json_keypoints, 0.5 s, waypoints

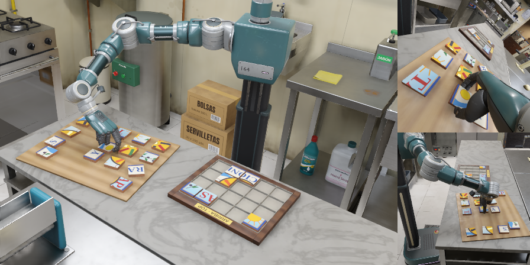R 430 -432 24, -1 0 -100, 12 99 0, 49, tips 15 15 124, 23 80 125, 7 80 125, -9 40 61, -20 39 55. Base. Camera 1572 273 897, -82 -26 -52, -34 94 6
{"arm": {"points": [430.7, -432.0, 144.0, 425.8, -466.6, 24.1, 434.0, -397.8, 24.0], "thumb": [15.0, 15.4, 124.3], "index": [23.3, 79.9, 125.3], "middle": [6.6, 79.5, 125.3], "ring": [-9.5, 40.2, 61.0], "little": [-20.4, 38.9, 54.8]}, "base": [0.0, 0.0, 0.000]}

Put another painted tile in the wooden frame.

{"arm": {"points": [432.5, -414.1, 171.8, 428.4, -441.4, 51.9, 435.4, -387.6, 51.7], "thumb": [15.3, 29.5, 122.3], "index": [22.6, 72.6, 124.6], "middle": [6.5, 71.2, 124.0], "ring": [-10.4, 41.1, 57.5], "little": [-20.9, 40.0, 51.6]}, "base": [-0.9, -0.6, -0.001]}
